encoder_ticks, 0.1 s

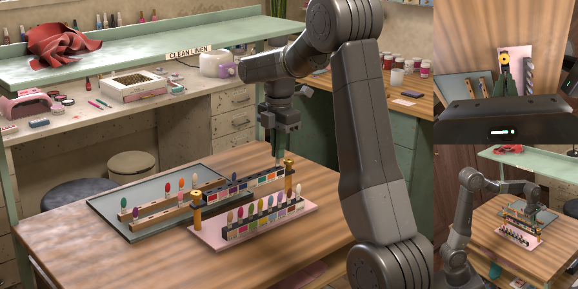R joints -5 31 78 0 71 78, 569 -25 143, 0 0 -100, -96 -28 0, 5. Torso joints 406. Base. Camera -573 523 706, 87 -29 -39, -33 -94 -3
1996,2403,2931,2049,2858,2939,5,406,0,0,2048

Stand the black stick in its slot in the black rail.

1997,2404,2934,2049,2854,2939,0,406,0,0,2048
